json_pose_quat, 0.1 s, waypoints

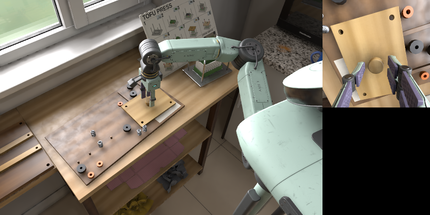R 648 224 63, 7 2 -100, 100 6 8, 44. Base. Camera -40 484 864, 59 -27 -76, -41 -91 1
{"arm": {"position": [0.648, 0.224, 0.063], "rotation": [0.020, 0.685, 0.727, 0.033], "gripper": 0.044}, "base": [0.000, 0.000, 0.000]}

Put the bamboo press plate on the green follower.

{"arm": {"position": [0.648, 0.224, 0.055], "rotation": [0.020, 0.685, 0.727, 0.034]}}
